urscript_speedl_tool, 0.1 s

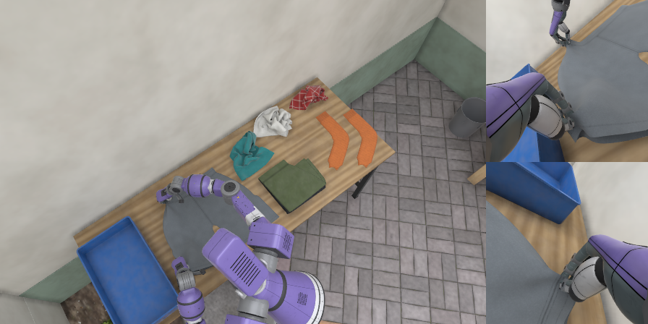R -511 1917 681, -1 100 10, -98 1 -20, 0, tips 17 45 122, 20 60 126, 4 57 125, -12 51 122. L -375 1848 309, -3 100 -3, 55 -1 -84, 0, tips 16 -44 122, 23 -57 126, 4 -52 123, -12 -50 122. Base. Camera 1983, -4 90 43, 100 5 0

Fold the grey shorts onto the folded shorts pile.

speedl(in_tool([-0.010, -0.021, -0.044, 0.00, 0.00, 0.00]), a=5) # right
rq_move(255) # right
set_thumb([0.000, 0.000, 0.000]) # right
set_index([0.000, 0.000, 0.000]) # right
set_middle([0.000, 0.000, 0.000]) # right
set_ring([0.000, 0.000, 0.000]) # right
speedl(in_tool([0.090, -0.006, -0.093, 0.00, 0.14, 0.11]), a=5) # left
rq_move(255) # left
set_thumb([0.000, -0.015, -0.004]) # left
set_index([0.000, 0.000, 0.000]) # left
set_middle([0.000, 0.000, 0.000]) # left
set_ring([0.000, 0.000, 0.000]) # left
set_base([0.000, 0.000, 0.00])
